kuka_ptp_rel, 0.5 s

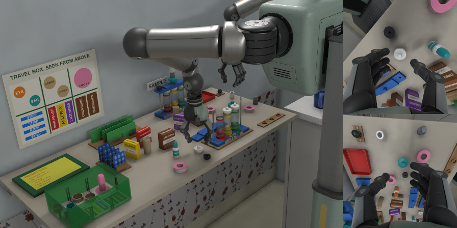R joints 104 35 -125 92 -62 10 -40, 566 -238 1040, 0 1 -100, -99 -13 0, 47, tips 0 -33 145, 23 31 146, 0 32 147, -23 31 147. L joints 92 36 -121 120 -61 -12 34, 395 163 965, -2 -3 -100, 71 71 -4, 47, tips 0 33 145, 23 -31 147, 0 -31 146, -23 -31 146. Torso joints 900. Base. Camera -643 1193 1759, 68 -59 -42, -68 -73 -6

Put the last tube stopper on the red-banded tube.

R: GRIP(47.0)
L: PTP_REL {A1 -1.28, A2 -0.50, A3 -0.32, A4 -1.18, A5 0.79, A6 -0.82, A7 -0.73}
L: GRIP(47.2)
